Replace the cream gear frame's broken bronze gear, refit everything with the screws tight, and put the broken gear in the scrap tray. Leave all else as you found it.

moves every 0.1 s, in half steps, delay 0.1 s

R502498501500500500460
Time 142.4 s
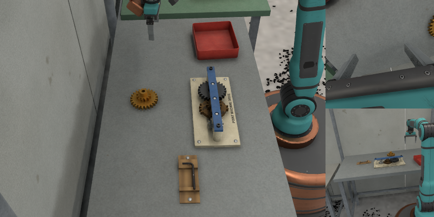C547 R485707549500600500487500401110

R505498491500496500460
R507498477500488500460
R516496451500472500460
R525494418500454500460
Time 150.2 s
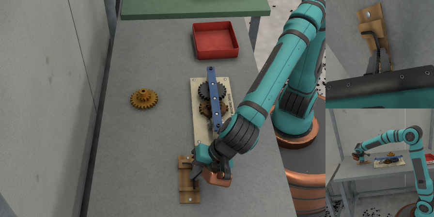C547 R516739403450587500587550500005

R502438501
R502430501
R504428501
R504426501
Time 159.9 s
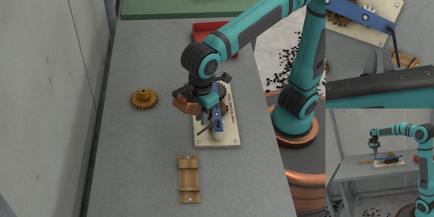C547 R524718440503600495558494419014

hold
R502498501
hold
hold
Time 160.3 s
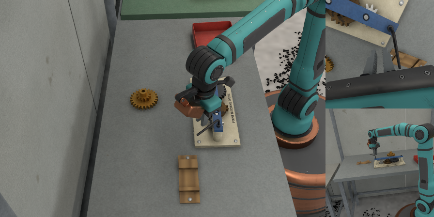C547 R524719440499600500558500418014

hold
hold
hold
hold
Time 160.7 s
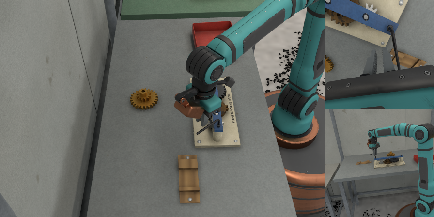C547 R524719440499600500558500419014

hold
R507498479500500500486
R517498455
R546498429
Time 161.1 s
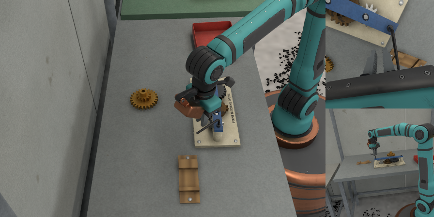C547 R524719440500600500558500418013

R579496425
R612494452
R628496495
R615496552
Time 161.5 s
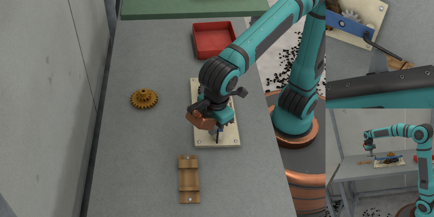C547 R537719428499600501558501419000

R587496594
R532496620
R479496622
R427498596
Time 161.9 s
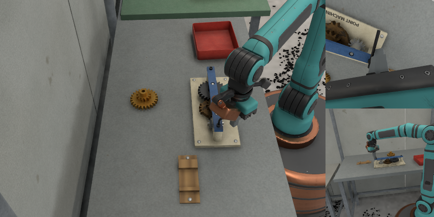C547 R549718442499600500558500418000

R393498558
R380498501
R388498451
R425498406
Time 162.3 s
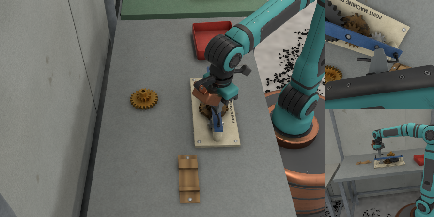C547 R535718451500600500558500418000

R473498382
R533496385
R582496405
R616496454
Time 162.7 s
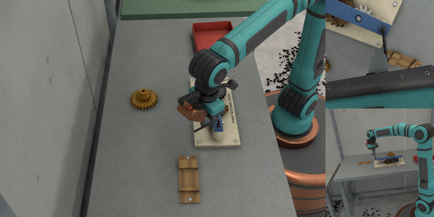C547 R527718434500600501558501419000

R627496506
R610496563
R576496603
R519496622
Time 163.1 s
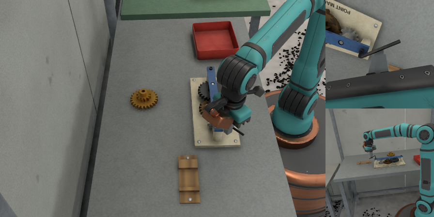C547 R546718431499600500558501419000

R467496620
R418498589
R388498548
R382498489
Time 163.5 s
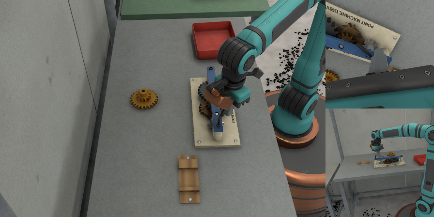C547 R544718450500600500558500418000

R394498438
R437498397
R485498377
R545496386
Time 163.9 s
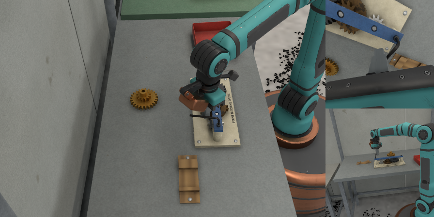C547 R526718441500600500558500418000

R591496414
R620496468
R626496520
R602496573
